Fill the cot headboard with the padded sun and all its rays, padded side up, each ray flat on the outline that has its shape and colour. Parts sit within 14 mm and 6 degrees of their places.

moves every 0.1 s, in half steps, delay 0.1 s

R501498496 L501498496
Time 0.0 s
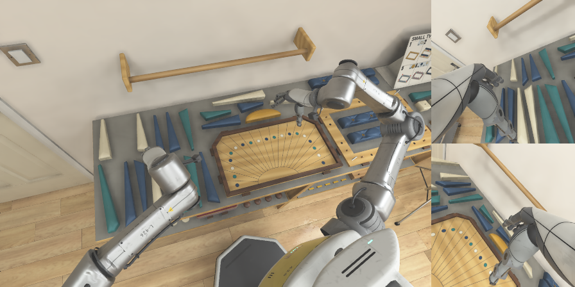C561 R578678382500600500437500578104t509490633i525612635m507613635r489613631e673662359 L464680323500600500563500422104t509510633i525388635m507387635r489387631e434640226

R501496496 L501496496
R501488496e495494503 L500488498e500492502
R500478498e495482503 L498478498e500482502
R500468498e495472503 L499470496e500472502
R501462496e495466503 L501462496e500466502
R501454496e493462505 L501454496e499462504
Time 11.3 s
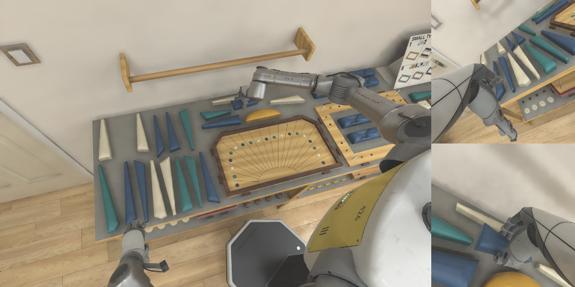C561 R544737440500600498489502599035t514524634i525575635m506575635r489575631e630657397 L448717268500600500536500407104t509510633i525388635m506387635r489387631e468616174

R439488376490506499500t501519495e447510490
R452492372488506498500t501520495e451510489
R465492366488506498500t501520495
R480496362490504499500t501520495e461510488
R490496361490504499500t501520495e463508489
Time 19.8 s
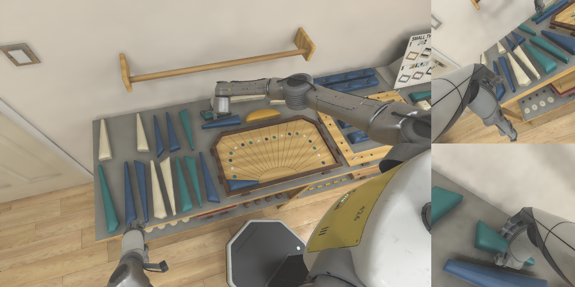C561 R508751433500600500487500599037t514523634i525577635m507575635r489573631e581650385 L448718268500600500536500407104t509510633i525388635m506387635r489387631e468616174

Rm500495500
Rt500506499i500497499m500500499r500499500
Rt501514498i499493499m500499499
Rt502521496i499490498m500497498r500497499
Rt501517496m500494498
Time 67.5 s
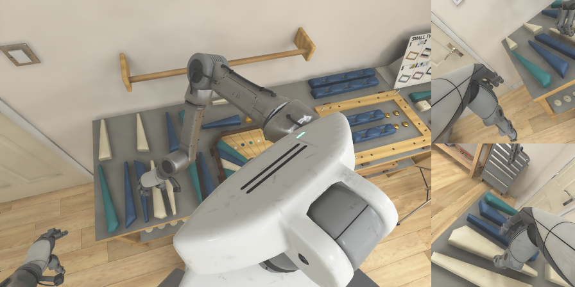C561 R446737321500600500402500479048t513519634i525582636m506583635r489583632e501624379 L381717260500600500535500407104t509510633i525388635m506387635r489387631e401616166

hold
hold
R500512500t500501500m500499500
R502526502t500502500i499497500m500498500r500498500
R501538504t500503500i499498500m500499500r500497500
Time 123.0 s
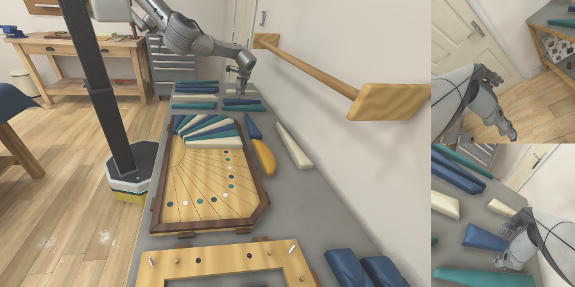C538 R536604503500600498511502599050t513518634i525583636m506584636r489584632e467525433 L395584675500600500402500482104t509510633i525388635m506387635r489387631e298482673

R503498516502488500500
hold
R498498498
hold
R498500498m500499500
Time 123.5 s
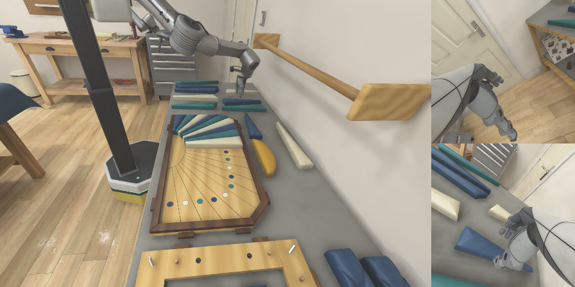C538 R537604508500600500499500600050t513518634i525583636m506584636r489584632e471526438 L394583675500600500402500482104t509510633i525388635m506387635r489387631e298482673

R500510498
R500524498t500502500i499497500m500498500r500498500
R498536500502498500500t500503499r500497500
R498542500t501508499i499495499m500497499r500493500
R498538500500500500500t500503500i500497500m500497500r500497500
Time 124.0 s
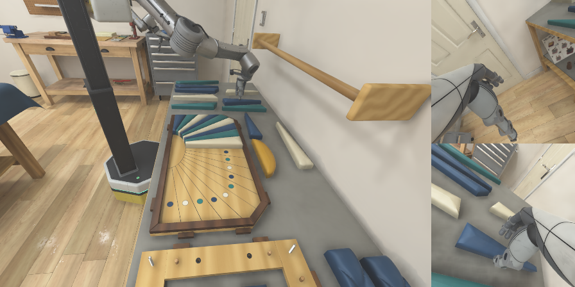C538 R537609507500600500499500600046t513520634i525581636m506582636r489583632e470529440 L394584675500600500402500482104t509510633i525388635m506387635r489387631e298482673

R498532500t500503501i500495500m501495500r500496500
R498520498t500502500i501496500m501495500r500494500
R498508498t500499500i500494500m500495500
Ri500499500m500495500r500499500
Ri500501500m500495500
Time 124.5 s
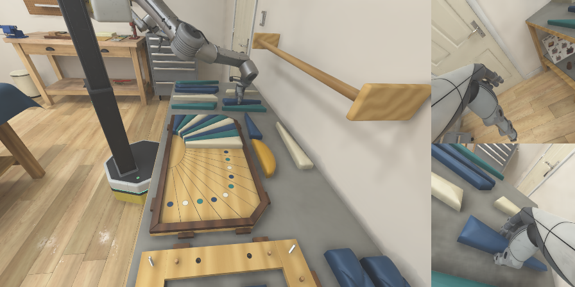C538 R537616508500600500499500600037t514523634i525576636m507576635r489575632e470532444 L394584675500600500402500482104t509510633i525388635m506387635r489387631e298482673

Rt500502500i500498500m500499500r500498499
Rt501510499i500493499m500498499r500498499
Rt502517497i499489498m500497498r500497499
Rt502521495i499489497m500495498
R498496498t502520495
R498484498t502520495i499488497m499493498
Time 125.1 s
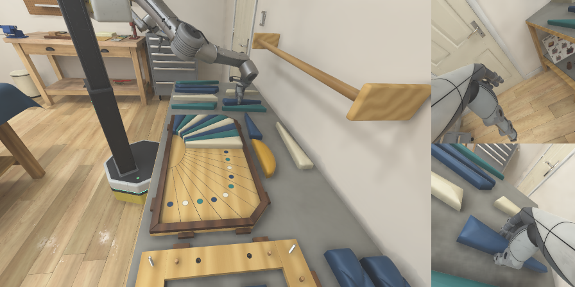C538 R537617508500600500499500600035t514523634i525574636m507574635r489574631e470532444 L394584675500600500402500482104t509510633i525388635m506387635r489387631e298482673

R498466498t501520496
R498444494500504500500t501519496
R495432484498512500500t501520496
R488446452496536500500t501520495m500494498
R480470423494558502500t501520495
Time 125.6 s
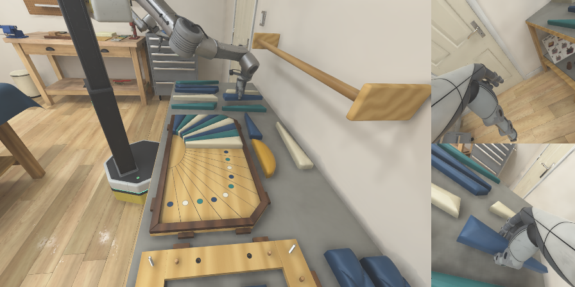C538 R537606506500600499503501600034t514523634i525573636m506574635r489574631e469527437 L395584675500600500402500482104t509510633i525388635m506387635r489387631e298482673

R477486407492570502500t501520495
R477492405492574502500t501520495e430490428
R477496405494574504500t501520496e424506442
R477498403494574504500t501520496e421518455
R477498401492574506500t501520496
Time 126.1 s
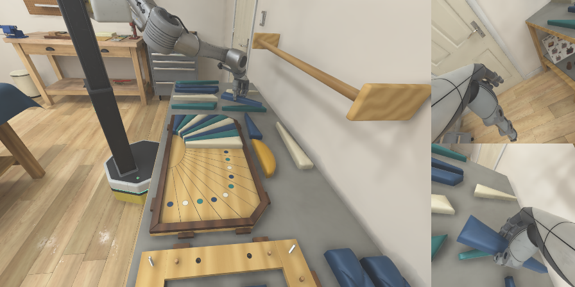C538 R531602483495600494559508580034t514523634i525573636m506574635r489574631e453522417 L394583675500600500402500482104t509510633i525388635m506387635r489387631e298482673

R477498401492576506500t501520495
R479498399494576508500t501520495
R477498399496576508500t501520495
R477498399496574508500t501520495
R477500399496574510500t501520495
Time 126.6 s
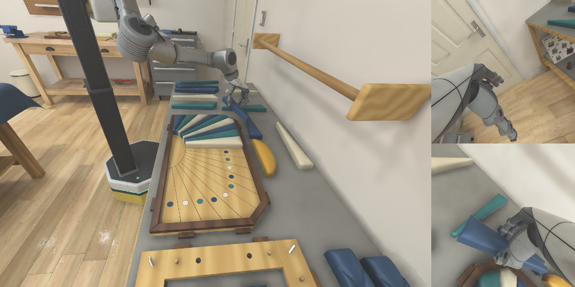C538 R525601457484599498596516524034t514523634i525573636m506574635r489574631e434528410 L394583675500600500402500482104t509510633i525388635m506387635r489387631e298482673

R477500397498576510500t501520496
R477500397498576510500t501520496
R475502395500574510500t501520495
R473502397502574510500t501520495
R473502397502574510500t501520495
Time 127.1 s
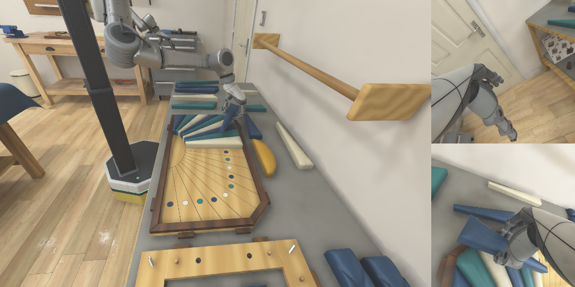C538 R519600431478597512588524458034t514523634i525573636m506574635r489574631e423533409 L394583675500600500402500482104t509510633i525388635m506387635r489387631e298482673

R471502395504576510500t501520495
R473502397506576508500t501520495
R471504399506574506500t501520495
R471502401506572506500t501520495m500494499
R471502405506570506500t501520495e508502504
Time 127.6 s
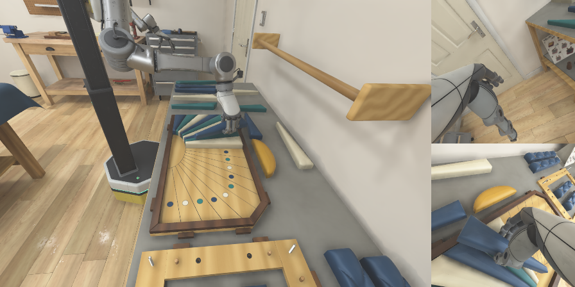C538 R513600405487594531540533415034t514523634i525573636m506574635r489574631e420536411 L395583675500600500402500482104t509510633i525388635m506387635r489387631e299482673

R473502417506562504500t501520495e510500504
R478502435504550502500t501520495m500494498e508500504
R480502453504538502500t501520495
R487502468502526502500t501520495
R491502484t501520495
